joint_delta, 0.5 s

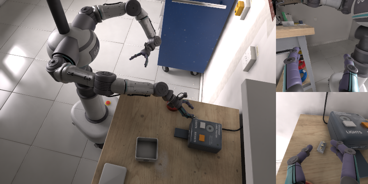R joints 104 17 48 45 68 29 -34, 615 -216 941, 87 -16 -46, -7 -98 20, 35, tips 0 -25 97, 8 22 97, -8 22 97. L joints 101 29 29 79 35 -80 -57, 318 72 866, -35 -93 -7, -93 35 -12, 83, tips 0 50 96, 8 -49 97, -8 -49 97. Torso joints 240. Camera 483 -676 1732, -12 54 -84, 97 22 0

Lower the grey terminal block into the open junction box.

R448467519400559486422495t500503500i500498500m500498500
